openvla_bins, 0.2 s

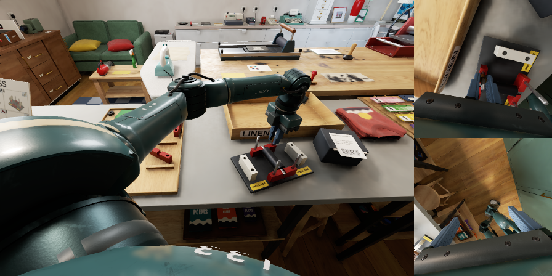R 463 245 79, -1 75 66, -16 65 -74, 110. L 239 3 617, -1 74 67, 33 64 -70, 15. Base. Head 41 42. Camera 1328, 0 -74 -67

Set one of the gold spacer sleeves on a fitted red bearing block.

128 128 128 128 128 128 255 128 136 135 128 128 128 21 128 128 128 128 128
